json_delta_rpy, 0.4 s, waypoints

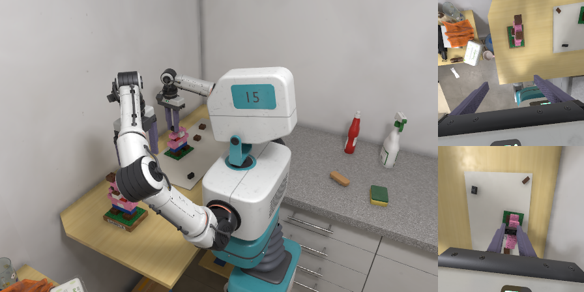R 572 -339 169, -1 1 -100, 99 -13 -1, 31. L 331 173 379, 0 0 -100, 0 -100 0, 128. Base. Camera -286 838 1004, 39 -74 -55, -89 -46 0

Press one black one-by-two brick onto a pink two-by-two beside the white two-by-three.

{"right": {"position": {"x": 9.3, "y": -4.5, "z": -11.5}, "rotation": {"roll": -0.4, "pitch": -0.4, "yaw": -0.4}, "grip": 0.00}, "left": {"position": {"x": -0.3, "y": -0.4, "z": 0.1}, "rotation": {"roll": 0.0, "pitch": 0.1, "yaw": 0.0}}, "base": {"forward": -0.1, "left": 0.0, "turn_left": 0.0}}
